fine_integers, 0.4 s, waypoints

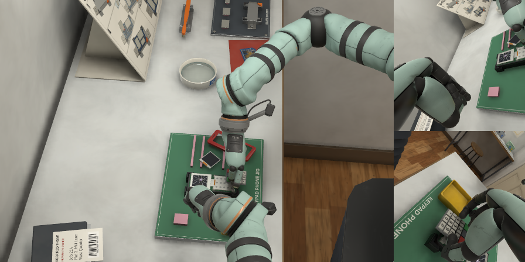R 444 -66 60, 0 0 -100, -14 99 0, 18, tips 14 17 91, 14 60 92, 5 37 54. L 490 105 146, 16 -14 -98, -76 61 -21, 0, tips 18 -36 68, 15 -37 103, 5 -37 63. Base. Camera 342 795 1185, 14 -65 -75, -97 -23 1
44433,-6559,5954,2252,-31288,5,1842,1366,1743,9092,1427,5953,9214,504,3736,5428,48992,10549,14552,-13114,27454,-2977,0,1754,-3645,6760,1542,-3674,10337,498,-3697,6286,0,0,0

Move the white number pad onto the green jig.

41007,-7676,4530,2234,-31290,-14,309,1353,2096,8934,1407,5463,9054,504,3738,5417,49061,10523,14539,-13112,27445,-2959,0,1759,-3702,6765,1522,-3806,10348,496,-3696,6278,-1,-3,1
